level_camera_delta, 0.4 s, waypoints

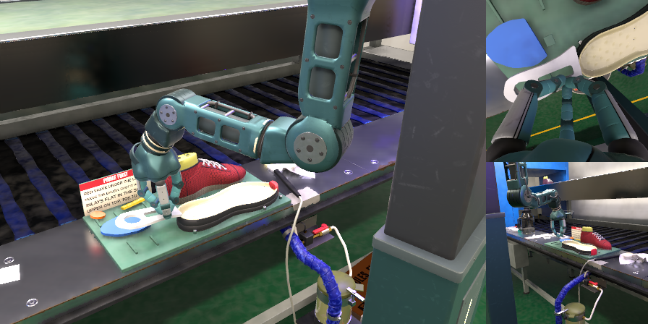R -164 522 817, 9 99 8, 96 -7 -26, 2, tips 0 -10 153, 4 2 151, -11 6 154. Base. Camera 1400, 0 45 89, 100 0 0

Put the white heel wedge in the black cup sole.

R581498558500503500498t500508496i495497497m511493494 B500500500
